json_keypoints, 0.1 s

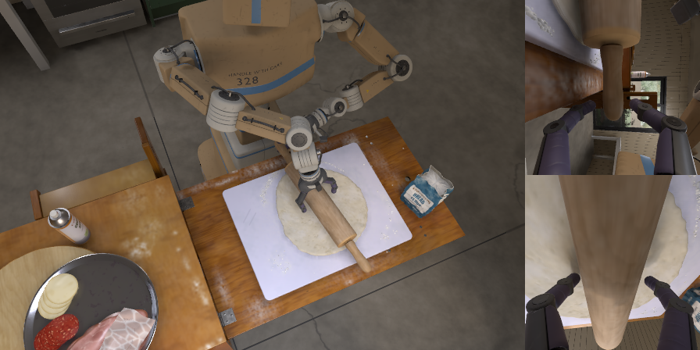R 527 12 49, 26 21 -94, -14 97 18, 96, tips 0 -57 146, 0 56 147. L 300 -20 53, 24 -96 -12, 2 -12 99, 50, tips 0 34 146, 0 -33 146. Camera 902 -367 1232, -40 19 -90, 38 92 2
{"right": {"points": [496.0, -13.7, 162.5, 535.2, -45.0, 38.9, 518.4, 68.1, 59.7], "thumb": [0.0, -56.6, 146.1], "index": [0.0, 56.3, 146.7]}, "left": {"points": [271.6, 95.4, 67.0, 301.1, -24.3, 87.5, 299.4, -16.2, 18.0], "thumb": [0.0, 33.6, 145.9], "index": [0.0, -32.9, 146.5]}}

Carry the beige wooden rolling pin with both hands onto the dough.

{"right": {"points": [494.3, -16.1, 165.6, 533.5, -47.3, 42.1, 516.7, 65.7, 62.8], "index": [0.0, 56.0, 147.1]}, "left": {"points": [272.0, 99.7, 64.5, 301.6, -20.0, 84.9, 299.8, -11.9, 15.6], "thumb": [0.0, 34.1, 145.9], "index": [0.0, -33.6, 146.3]}}
